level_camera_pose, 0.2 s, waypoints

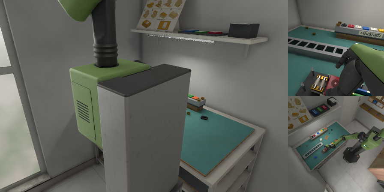R -93 564 1241, -29 87 39, 77 -3 64, 38, tips 15 11 124, 15 83 126, 6 44 74, -10 40 66. Base. Camera 1483, 1 40 92, 100 -1 0
R477641560471587539577497564038t500500500i500500500m500500500r500500500 B500500500

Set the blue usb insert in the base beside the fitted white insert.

R476642561471587539577497564038t499500500i500499500 B532500497
